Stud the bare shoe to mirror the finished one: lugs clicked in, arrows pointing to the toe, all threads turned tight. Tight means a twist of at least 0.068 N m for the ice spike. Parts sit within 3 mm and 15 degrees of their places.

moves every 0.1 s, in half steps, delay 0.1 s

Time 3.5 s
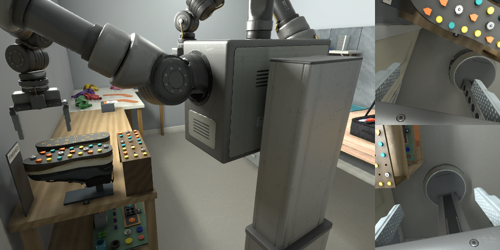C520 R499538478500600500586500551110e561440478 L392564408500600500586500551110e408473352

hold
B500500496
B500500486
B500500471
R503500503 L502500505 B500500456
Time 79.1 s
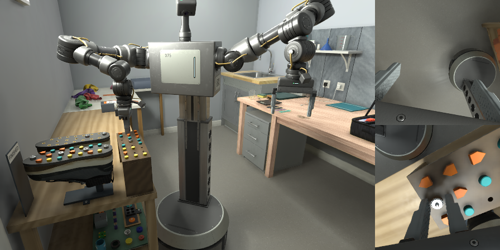C520 R425603507501600500511500401024e371507512 L592564449500600500406500533110e625473496

hold
hold
R500498500
R500488500
R496474498500496500500
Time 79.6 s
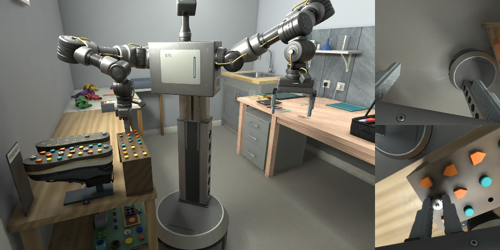C520 R425603507500600500511500401016e372507512 L592564449500600500406500533110e625473496

R486452492500476500500
R474436485500454500500
R456444475500426500500e464456548
R442460467500404500500e461470551
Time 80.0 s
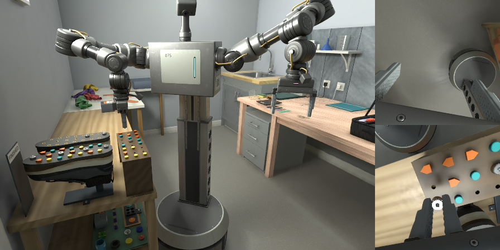C520 R422593505500600500532500405016e369500516 L592564449500600500406500533110e625473496

R436482462500394500500e463490545
R433494458500390500500e468498539
R435500459499388502500
R437500460499388502500
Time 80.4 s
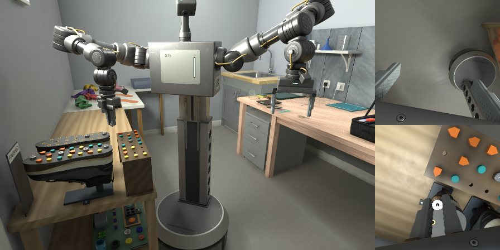C520 R409590497501600500588500452016e362496525 L592564449500600500406500533110e625473496

R437502460497388501500
R437502460498388499500e488498519
R434502461500386500500
R435500459499388502500
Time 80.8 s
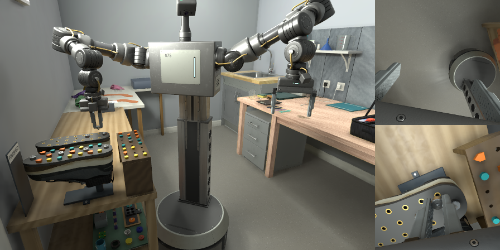C520 R396590489501600500596499528016e358497530 L592564449500600500406500533110e625473496

R435500459499388502500
R435498459497388501500
R437500460499388502500e506488496
R436500462499388502500e513482490
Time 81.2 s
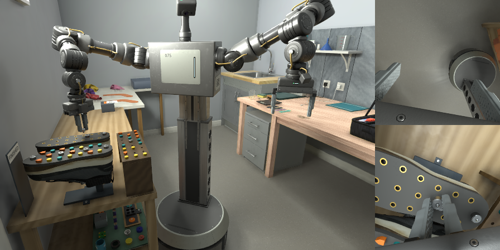C520 R382590480501600500549500587016e357496531 L592564449500600500406500533110e625473496

R441500464500394500500
R449500467500408500500
R465500476499436502500
R480500487499462502500
